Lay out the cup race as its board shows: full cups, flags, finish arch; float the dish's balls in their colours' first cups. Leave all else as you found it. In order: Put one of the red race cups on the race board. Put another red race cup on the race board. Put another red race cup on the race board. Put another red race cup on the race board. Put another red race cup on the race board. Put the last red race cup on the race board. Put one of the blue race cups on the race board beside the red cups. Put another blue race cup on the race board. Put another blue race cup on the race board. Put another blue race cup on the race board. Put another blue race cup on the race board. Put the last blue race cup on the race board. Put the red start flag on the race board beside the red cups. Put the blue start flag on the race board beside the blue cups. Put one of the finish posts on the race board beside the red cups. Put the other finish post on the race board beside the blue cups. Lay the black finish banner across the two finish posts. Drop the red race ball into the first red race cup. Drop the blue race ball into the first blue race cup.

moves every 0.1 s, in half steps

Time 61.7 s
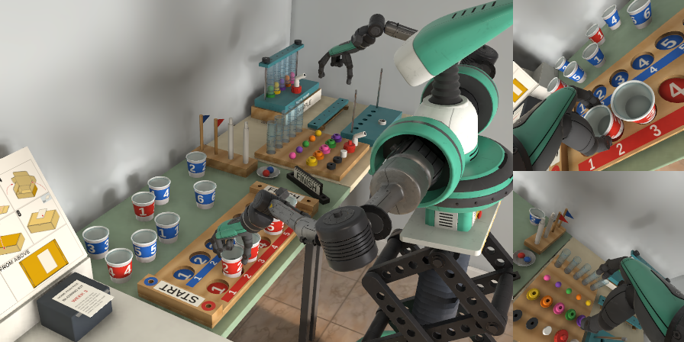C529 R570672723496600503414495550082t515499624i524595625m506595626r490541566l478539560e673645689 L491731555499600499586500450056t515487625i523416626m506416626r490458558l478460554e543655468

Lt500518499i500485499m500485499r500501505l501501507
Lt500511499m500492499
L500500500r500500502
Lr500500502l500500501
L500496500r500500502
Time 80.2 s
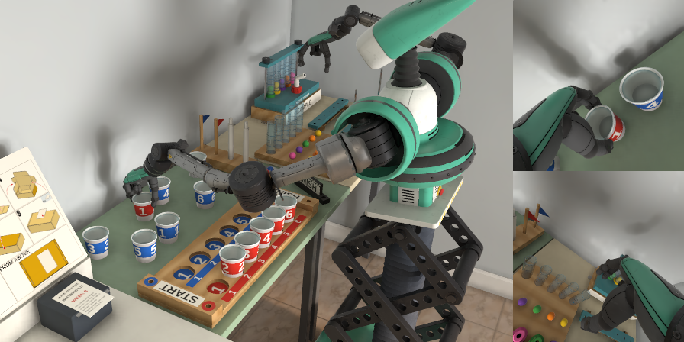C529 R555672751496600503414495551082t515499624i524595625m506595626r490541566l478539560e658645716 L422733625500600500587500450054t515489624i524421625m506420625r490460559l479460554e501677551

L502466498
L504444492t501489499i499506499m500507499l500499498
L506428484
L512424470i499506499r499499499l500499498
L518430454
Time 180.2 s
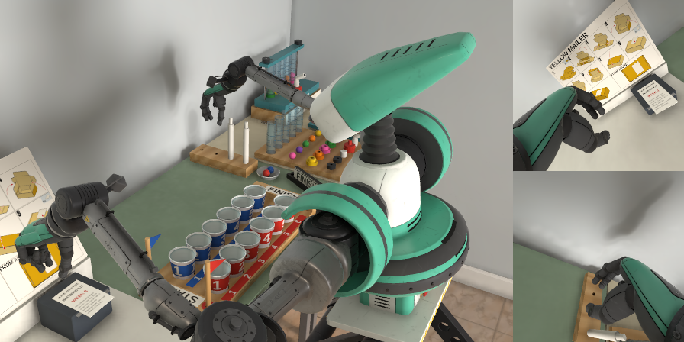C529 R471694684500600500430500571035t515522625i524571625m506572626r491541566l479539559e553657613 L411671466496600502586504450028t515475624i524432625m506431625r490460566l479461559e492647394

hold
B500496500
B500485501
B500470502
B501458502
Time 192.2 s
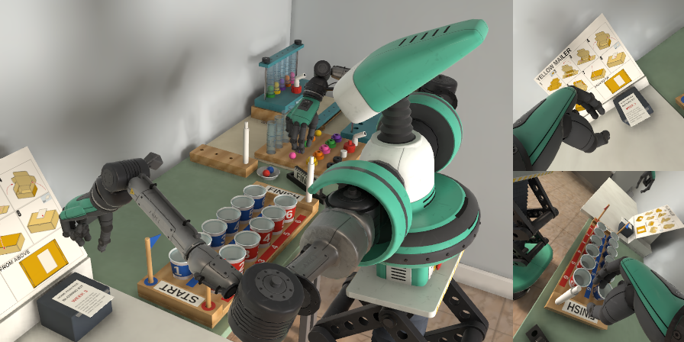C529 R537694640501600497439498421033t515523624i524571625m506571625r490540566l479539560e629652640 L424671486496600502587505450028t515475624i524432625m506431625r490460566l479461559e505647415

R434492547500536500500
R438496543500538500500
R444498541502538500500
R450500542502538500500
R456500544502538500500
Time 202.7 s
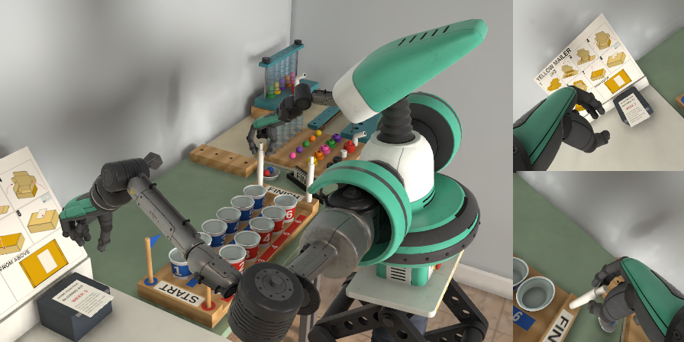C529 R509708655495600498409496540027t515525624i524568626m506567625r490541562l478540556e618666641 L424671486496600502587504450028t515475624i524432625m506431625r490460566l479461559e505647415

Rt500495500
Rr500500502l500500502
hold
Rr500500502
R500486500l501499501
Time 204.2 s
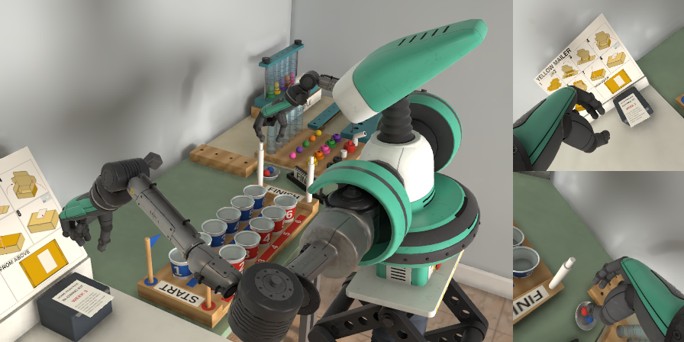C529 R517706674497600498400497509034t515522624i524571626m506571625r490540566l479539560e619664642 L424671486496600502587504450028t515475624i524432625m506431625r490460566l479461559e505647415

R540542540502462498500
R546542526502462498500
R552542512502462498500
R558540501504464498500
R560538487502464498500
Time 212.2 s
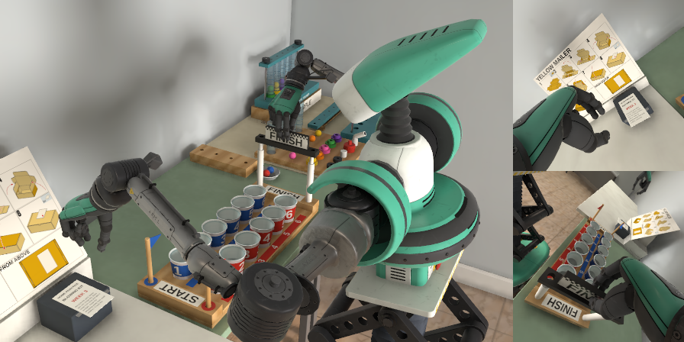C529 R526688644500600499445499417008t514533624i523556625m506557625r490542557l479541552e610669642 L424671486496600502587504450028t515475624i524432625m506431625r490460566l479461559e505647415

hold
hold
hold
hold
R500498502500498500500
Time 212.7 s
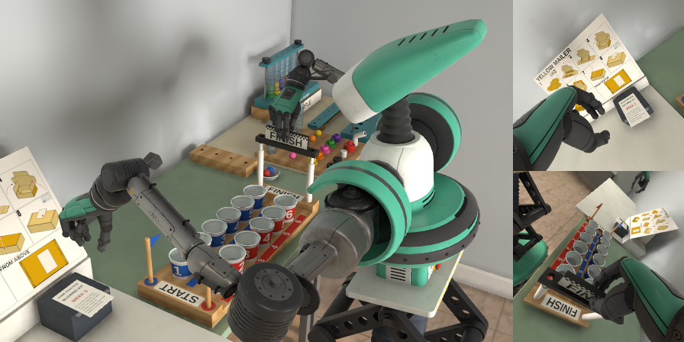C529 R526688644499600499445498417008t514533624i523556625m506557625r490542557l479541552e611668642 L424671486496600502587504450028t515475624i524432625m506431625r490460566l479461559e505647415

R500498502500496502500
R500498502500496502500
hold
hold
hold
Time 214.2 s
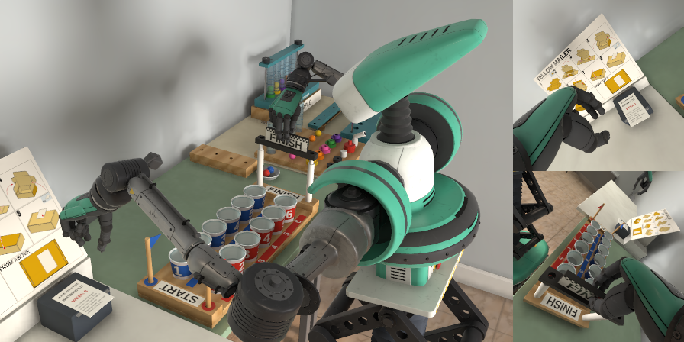C529 R526689644498600499446498416009t515533625i523556625m506557625r490542557l479541552e611668642 L424671486496600502587504450028t515475624i524432625m506431625r490460566l479461559e505647415

R500482498
hold
R500498500
hold
Rt500506498m500498499
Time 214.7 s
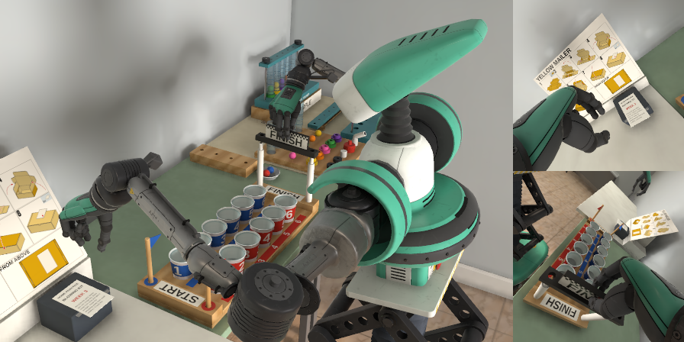C529 R526688644498600499446498416009t515533625i523556625m506557625r490542557l479541552e611668643 L424671486496600502587504450028t515475624i524432625m506431625r490460566l479461559e505647415

hold
R500498500500496496500
R498498500500492494500
R498500500
R500502500500498498500
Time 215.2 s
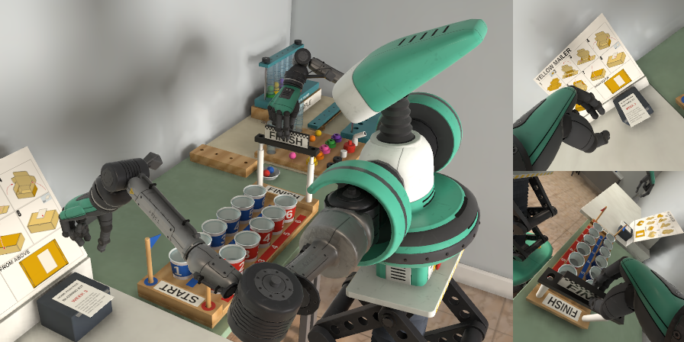C529 R526688644501600499449499414009t514533624i523556625m506557625r490542557l479541552e608668643 L424671486496600502587504450028t515475624i524432625m506431625r490460566l479461559e505647415

hold
hold
R500500500
hold
hold
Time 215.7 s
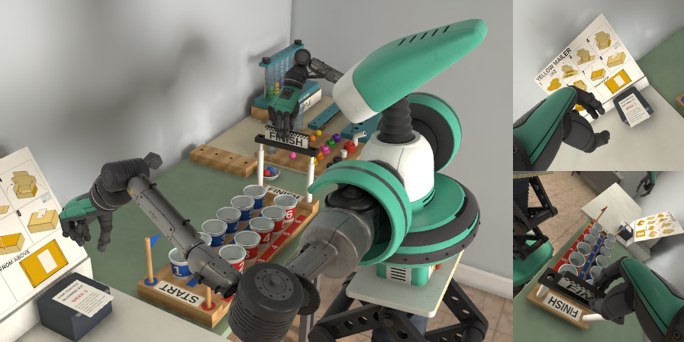C529 R526688644501600499450499414009t514533624i523556625m506557625r490542557l479541552e608668643 L424671486496600502587504450028t515475624i524432625m506431625r490460566l479461559e505647415

hold
R502498500500504502500
R502498498498506504500
hold
R500500500
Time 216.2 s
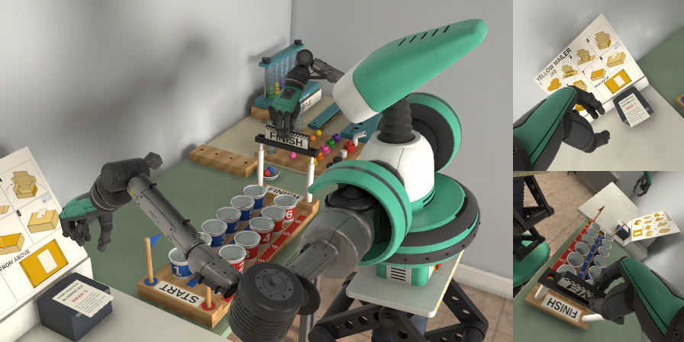C529 R526688644500600498447498415009t514533624i523556625m506557625r490542557l479541552e610668643 L424671486496600502587504450028t515475624i524432625m506431625r490460566l479461559e505647415

hold
hold
hold
R502500500
R502502500
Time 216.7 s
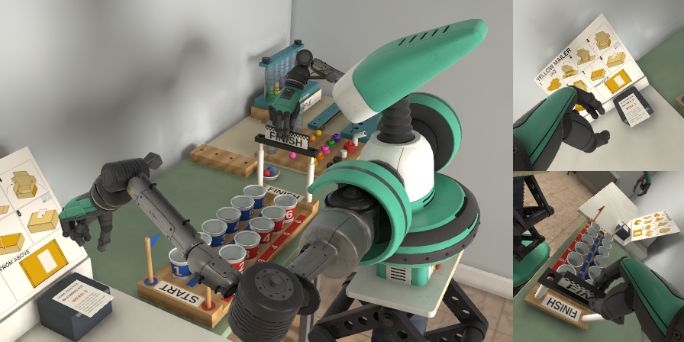C529 R526688644500600498447498415009t514533624i523556625m506557625r490542557l479541552e610668643 L424671486496600502587504450028t515475624i524432625m506431625r490460566l479461559e505647415

R500510500
R500514500
R500512500
hold
hold
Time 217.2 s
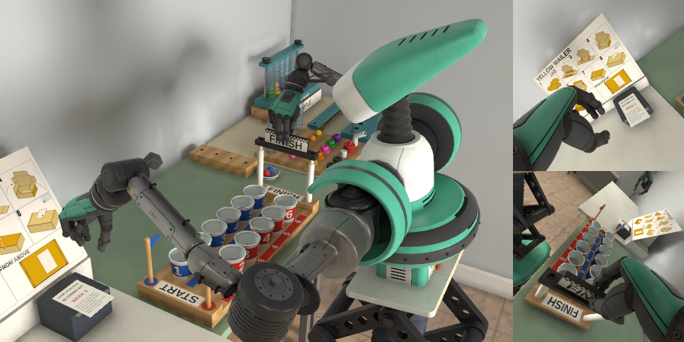C529 R526691644500600498447498415009t514533624i523556625m506557625r490542557l479541552e610669642 L424671486496600502587504450028t515475624i524432625m506431625r490460566l479461559e505647415

hold
R500504498
R500512498
R502520500
R502522500
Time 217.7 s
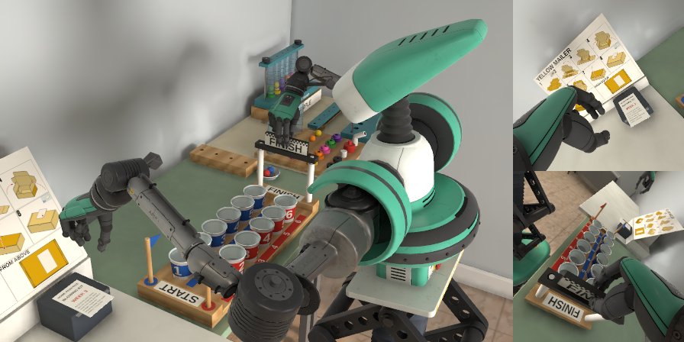C529 R526694644500600498447498415009t514533624i523556625m506557625r490542557l479541552e611669642 L424671486496600502587504450028t515475624i524432625m506431625r490460566l479461559e505647415

R500514500
hold
hold
hold
Rt500503499i500498499m500499500
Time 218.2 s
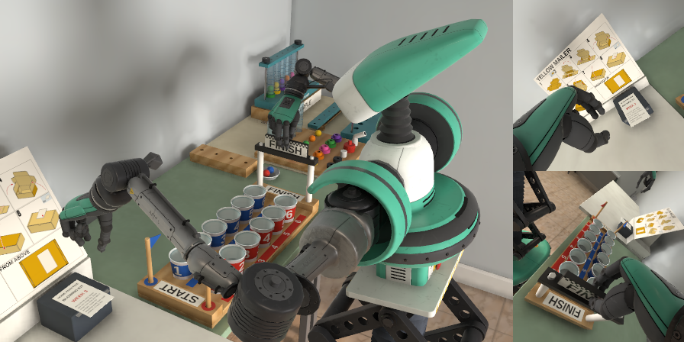C529 R526695644500600498447498415009t514533624i523556625m506557625r490542557l479541552e611670642 L424671486496600502587504450028t515475624i524432625m506431625r490460566l479461559e505647415

Rt500501500i500499500m500499500
Rt500499500i500501500m500501500
Rt500498500i500502500m500502500
Rt500498500i500503500m500503500
Rt500497500i500503500m500503500
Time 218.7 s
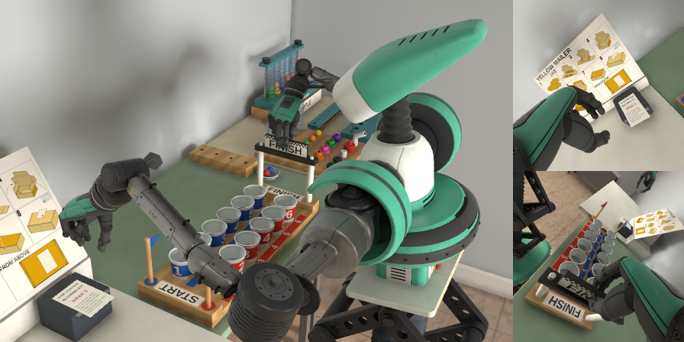C529 R526695644500600498447498415014t514530624i523559625m506559625r490542557l479541552e611670642 L424671486496600502587504450028t515475624i524432625m506431625r490460566l479461559e505647415

Rt500492500i500510500m500509500r500499502l500499502
Rt501494500i500510500m500509500r500499504
Rm500507500l500499505
hold
Rr500500502l500499504
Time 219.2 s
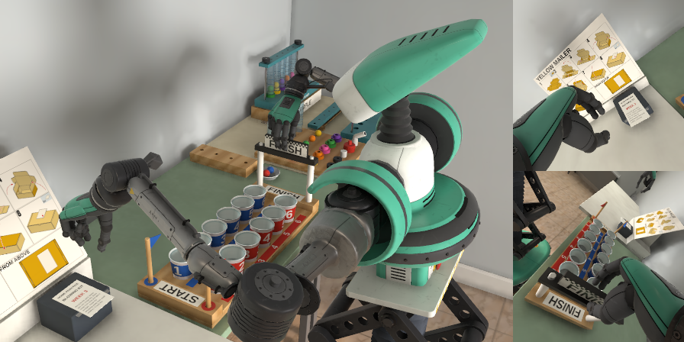C529 R526695644500600498447498415030t515524624i523569625m506569625r490541561l478540557e611670642 L424671486496600502587504450028t515475624i524432625m506431625r490460566l479461559e505647415

Rr500500502l500500502
R502486500
R502464500r500500502l501500501
R498450506500506500500r500500502
R494450518498512500500
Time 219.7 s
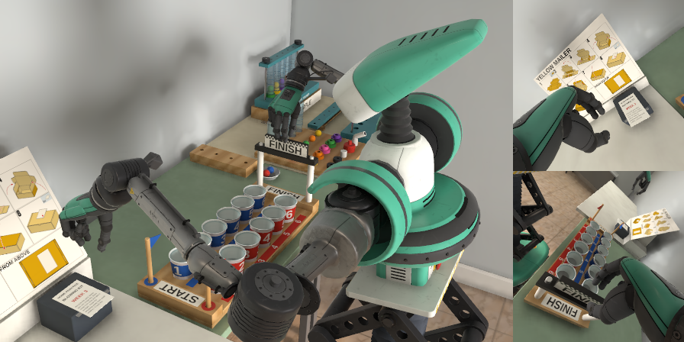C529 R526688645499600498445498417030t515524624i523569625m506569625r490541564l479539559e610669642 L424671486496600502587504450028t515475624i524432625m506431625r490460566l479461559e505647415

R490460538496520498500r500500502
R485472558494530498500r500499501
R483484566494536498500
R483492564494538500500
R483496558494538500500
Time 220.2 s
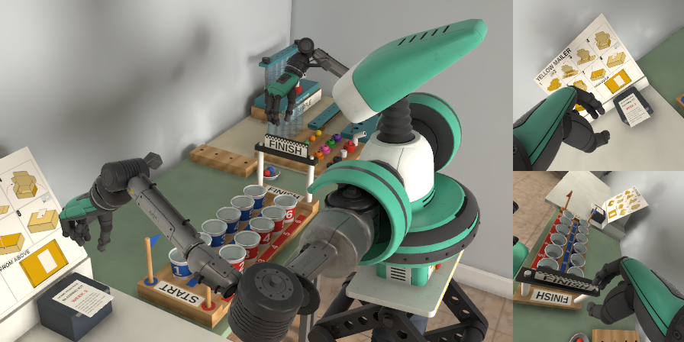C529 R522682660499600492423494436030t515524624i523569625m506569625r490540566l479539560e605667643 L424671486496600502587504450028t515475624i524432625m506431625r490460566l479461559e505647415

R485498554494536500500
R486500552496536500500
R486504552496538500500
R488510548494538500500
R490518544494536498500
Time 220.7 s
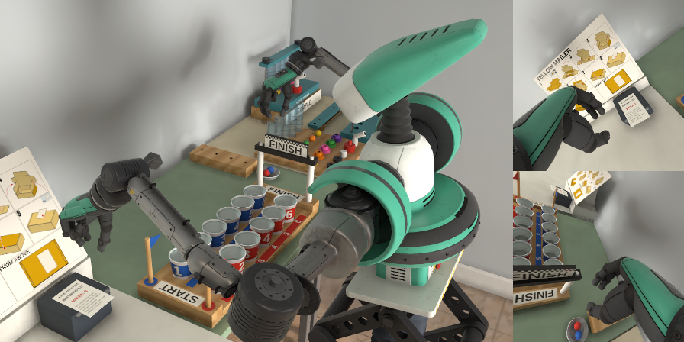C529 R518684673497599487406492466030t515524624i523569625m506569625r490540566l479539560e604667643 L424671486496600502587504450028t515475624i524432625m506431625r490460566l479461559e505647415

R492526540494536498500
R492530534494536500500e518500500
R492534530494538500500
R494538526494538500500
R494540522496538500500
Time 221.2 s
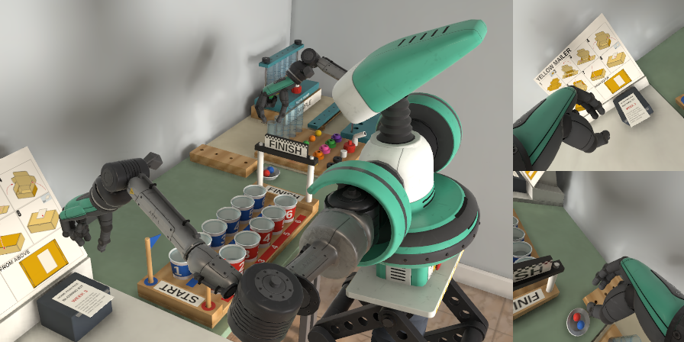C529 R516693681493598483400493500030t515524624i523569625m506569625r490540566l479539560e607668643 L424671486496600502587504450028t515475624i524432625m506431625r490460566l479461559e505647415

R496542518494536500500
R496544516494536498500
R496546514494536498500
R496550512494536500500
R498552510494538500500
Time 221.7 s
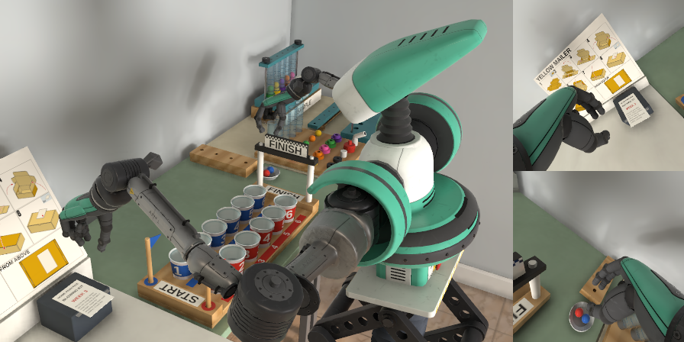C529 R515706685488597481406495533030t515524624i523569625m506569625r490540566l479539560e613670642 L424671486496600502587504450028t515475624i524432625m506431625r490460566l479461559e505647415

R500554510494538500500
R500556508494536498500
R498560506494536498500
R498566504494538500500
R500568504494536500500
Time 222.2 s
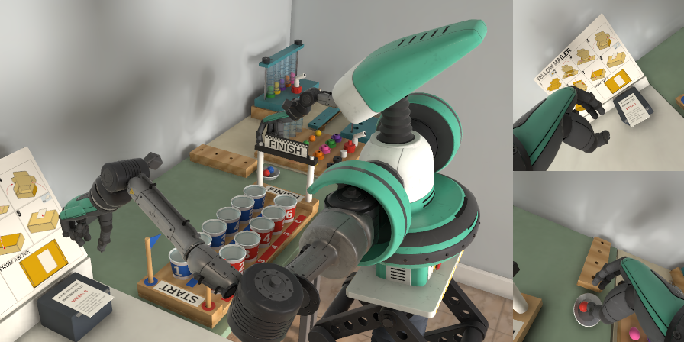C529 R515722687482596481422498563030t515524624i523569625m506569625r490540566l479539560e616672640 L424671486496600502587504450028t515475624i524432625m506431625r490460566l479461559e505647415

R500564502494530500500
R500548500496520500500
R500524500
hold
hold
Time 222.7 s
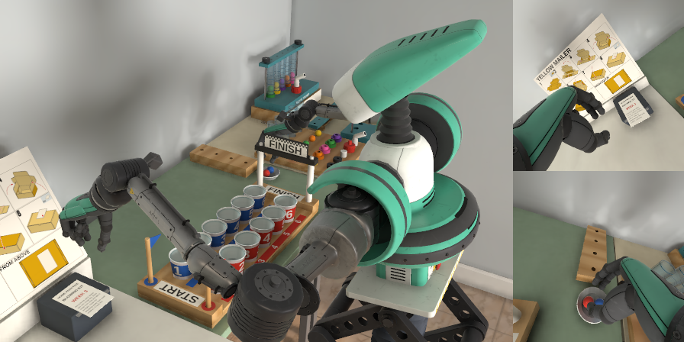C529 R515730687480596481430500572030t515524624i523569625m506569625r490540566l479539560e616675639 L424671486496600502587504450028t515475624i524432625m506431625r490460566l479461559e505647415

hold
R500528502500500498500
R500556504
R500560502
R500544502
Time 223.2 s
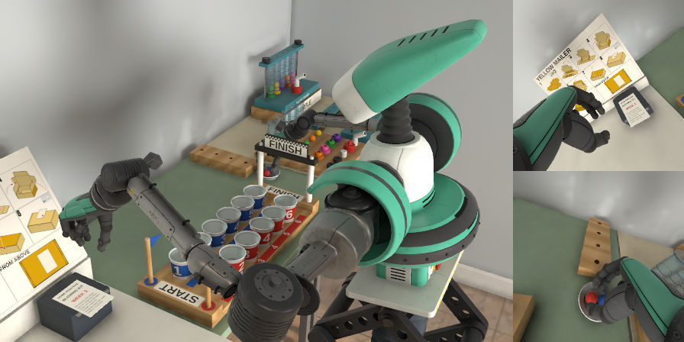C529 R515740688481596480430501572030t515524624i523569625m506569625r490540566l479539560e614678638 L424671486496600502587504450028t515475624i524432625m506431625r490460566l479461559e505647415

R502530500
R502520500
hold
hold
hold
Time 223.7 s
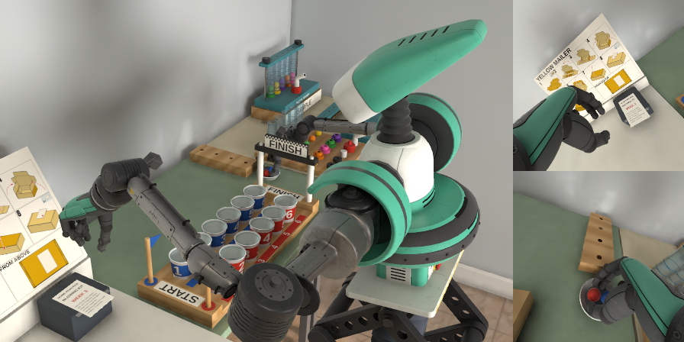C529 R515743688481596481430500572030t515524624i523569625m506569625r490540566l479539560e613680638 L424671486496600502587504450028t515475624i524432625m506431625r490460566l479461559e505647415

Rt500503500i500497500m500497500
Rt500505500i500495500m500495500
Rt500505500m500495500
Rt500505500i500496500m500496500
Rt500503500i500499500m500499500
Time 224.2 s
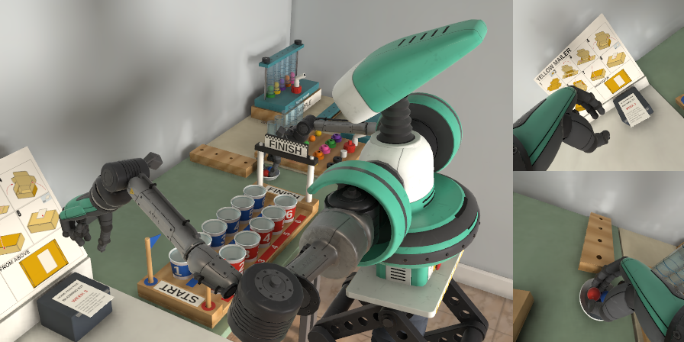C529 R515743688481596481430500572021t515529625i524564626m506564625r490540566l479539560e613680638 L424671486496600502587504450028t515475624i524432625m506431625r490460566l479461559e505647415

Rt500504499i500498499m500499499r500501498l500500498
R500496500t500505499i500496499m500497499r500500497
R500472498l500500497e506482506
R500442498502498500500r500500497e512470510
R500412496l500501498e516462512
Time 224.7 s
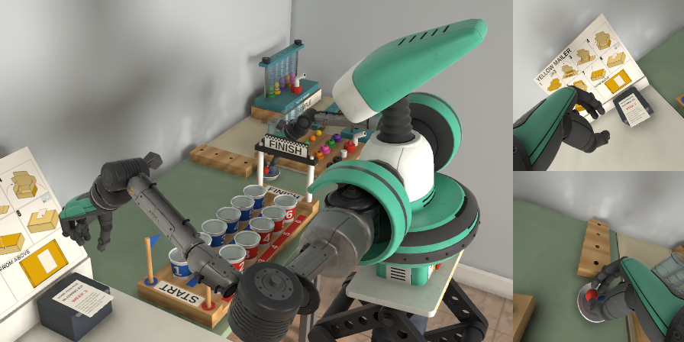C529 R515735687481596481430500571014t515532624i524561625m506561625r491540562l479539556e615677639 L424671486496600502587504450028t515475624i524432625m506431625r490460566l479461559e505647415

R498396492t500503499e514462512
R492386488500496498500t500499501i500501501m500501501r500499503l500500502e508460512
R488386480502496498500t500498501l500500502e502468510
R482392468502496498500e498476508
R476398458502496498500t500499500r500500502l500500502
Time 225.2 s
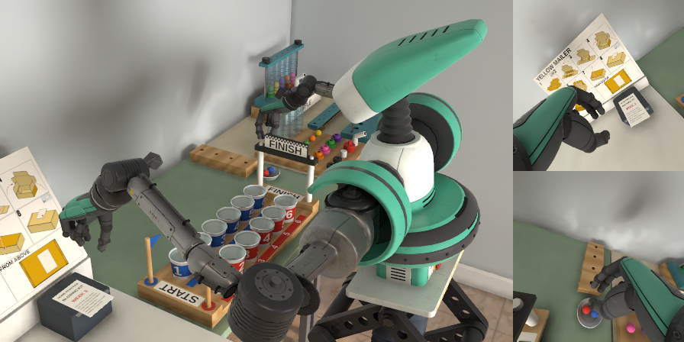C529 R512707682483597482428500569015t515532625i524562626m506562626r491539564l478540558e617668641 L424671486496600502587504450028t515475624i524432625m506431625r490460566l479461559e505647415

R467410444500496500500
R470440450500496500500r499501501
R484476474
hold
hold
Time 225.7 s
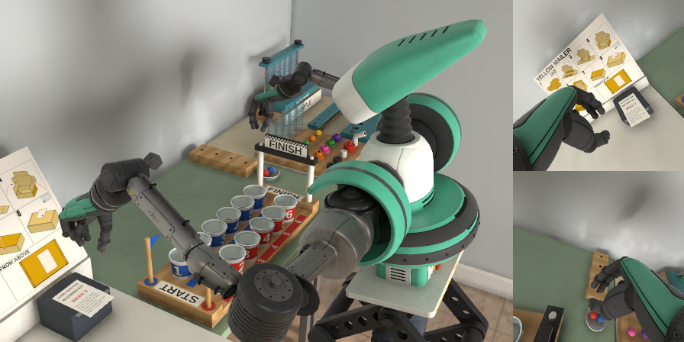C529 R507696674483597482427500568016t515531625i524562626m506562626r490540566l478540559e613667642 L424671486496600502587504450028t515475624i524432625m506431625r490460566l479461559e505647415

R506524508502500502500t500496500i500504500m500505500
R510550518504498504500t500494500i500506500m500506500
R516578528506498508500
R520594534508496512500
R524604536508496514500
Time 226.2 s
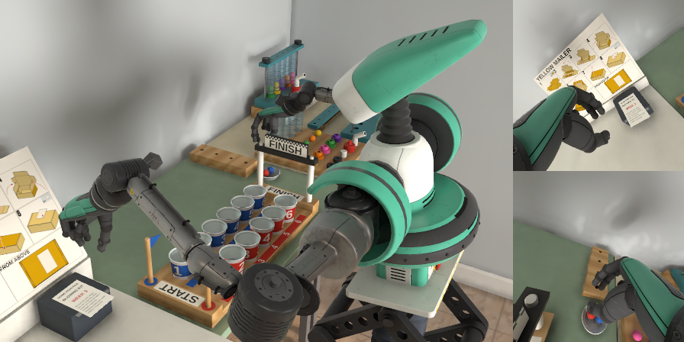C529 R510714681477596487425492566027t515526624i524568626m506568626r490540566l478540559e618669641 L424671486496600502587504450028t515475624i524432625m506431625r490460566l479461559e505647415

R522600536508496514500
R518586530508498510500
R514564522506500508500
R508536512
hold
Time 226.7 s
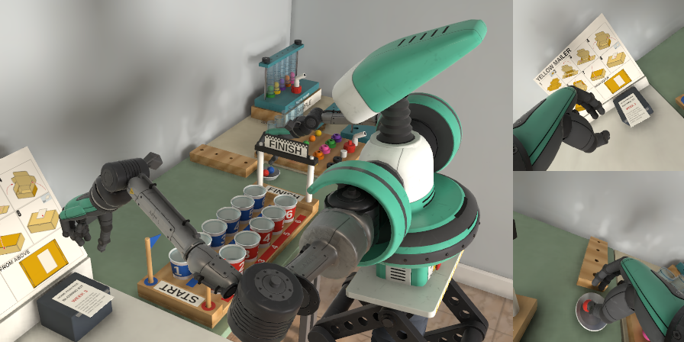C529 R514731687470595491425483564027t515525624i524568626m506568626r490540566l478540559e621673639 L424671486496600502587504450028t515475624i524432625m506431625r490460566l479461559e505647415

hold
hold
R500524504
R500550508
R500558506
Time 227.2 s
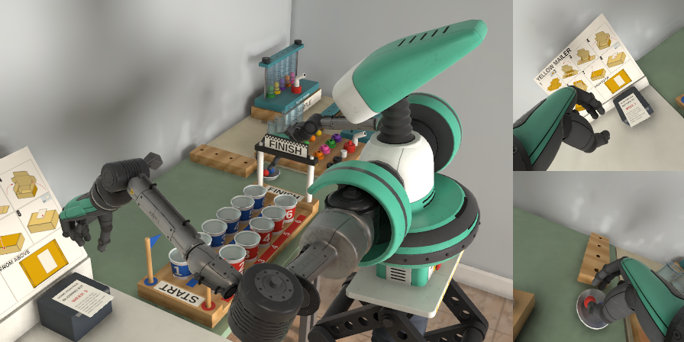C529 R514737688471595491425483564027t515525624i524568626m506568626r490540566l478540559e619676638 L424671486496600502587504450028t515475624i524432625m506431625r490460566l479461559e505647415

R502548504
R502532500
R500520498
R500508500
hold
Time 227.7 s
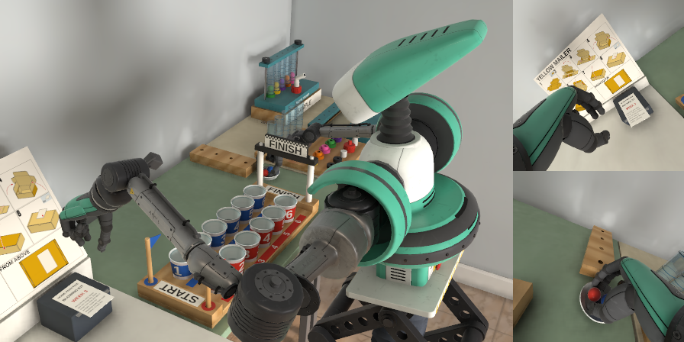C529 R514744688470595491425483564027t515525624i524568626m506568626r490540566l478540559e617680637 L424671486496600502587504450028t515475624i524432625m506431625r490460566l479461559e505647415

R500502500
hold
hold
Ri500501500
hold
